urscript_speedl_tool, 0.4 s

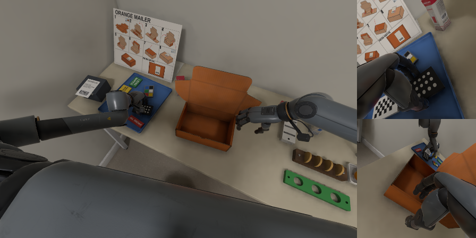R 283 537 263, 0 100 0, -93 0 36, 52, tips 16 13 124, 27 81 125, 6 82 125, -16 81 121. L -190 643 439, 1 100 1, -22 1 -97, 56, tips 17 -10 124, 27 -82 125, 6 -82 124, -14 -43 57. Base. Camera 671, 0 87 50, 100 0 0

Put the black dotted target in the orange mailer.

speedl(in_tool([0.000, 0.000, 0.000, 0.00, 0.00, 0.00]), a=5) # right
rq_move(116) # right
set_thumb([0.000, 0.000, 0.000]) # right
set_index([0.000, 0.000, 0.000]) # right
set_middle([0.000, 0.000, 0.000]) # right
set_ring([0.000, 0.000, 0.000]) # right
speedl(in_tool([0.001, 0.001, -0.046, 0.00, 0.00, 0.00]), a=5) # left
rq_move(147) # left
set_thumb([0.000, 0.000, 0.000]) # left
set_index([0.000, 0.000, 0.000]) # left
set_middle([0.000, 0.000, 0.000]) # left
set_ring([0.000, 0.000, 0.000]) # left
set_base([0.000, 0.000, 0.000])
